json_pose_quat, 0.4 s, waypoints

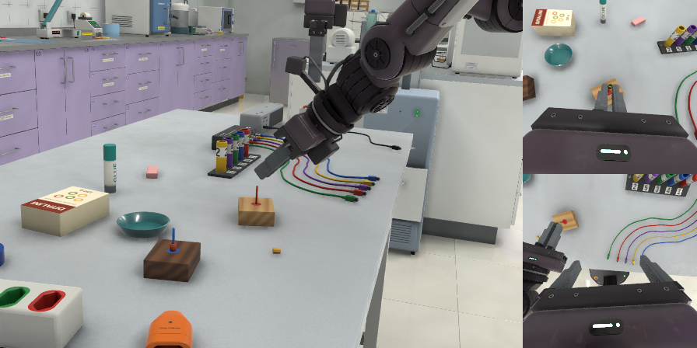R 549 -49 223, 0 0 -100, 0 -100 0, 110. L 610 103 83, 65 -27 -71, -39 -92 0, 7. Camera 532 974 313, 9 -96 -26, -99 -11 5
{"right": {"position": [0.549, -0.049, 0.223], "rotation": [0.002, 1.000, 0.000, -0.001], "gripper": 0.110}, "left": {"position": [0.610, 0.103, 0.083], "rotation": [0.075, 0.905, -0.182, 0.376], "gripper": 0.007}}

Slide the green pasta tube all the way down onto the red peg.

{"right": {"rotation": [0.001, 1.000, 0.000, -0.001]}, "left": {"position": [0.612, 0.103, 0.082]}}
